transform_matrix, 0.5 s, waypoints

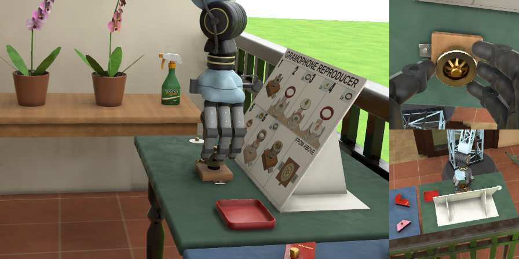R 606 -327 68, -1 -1 -100, -17 -98 1, 53, tips 0 -36 176, 30 30 177, 0 40 179, -30 30 177. Camera -1 -1462 453, 42 87 -26, 90 -42 5
matrix: 0.985 -0.175 -0.008 0.606 -0.175 -0.985 -0.008 -0.327 -0.007 0.009 -1.000 0.068; gripper: 0.053; thumb: 0.000 -0.036 0.176; index: 0.030 0.030 0.177; middle: 0.000 0.040 0.179; ring: -0.030 0.030 0.177

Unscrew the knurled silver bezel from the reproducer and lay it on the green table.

matrix: 0.600 0.800 -0.005 0.604 0.800 -0.600 -0.004 -0.329 -0.006 -0.002 -1.000 0.068; gripper: 0.038; thumb: 0.000 -0.027 0.174; middle: 0.000 0.029 0.177
